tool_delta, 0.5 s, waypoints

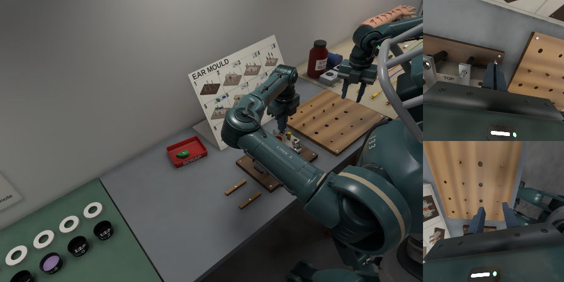R 421 615 842, 0 100 0, 82 0 -58, 38. L 184 696 807, 2 100 1, 80 -2 60, 3. Base. Camera 751, -7 67 73, 99 10 0

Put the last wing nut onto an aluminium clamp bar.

R500500500 L491454440500500500497 B500500500
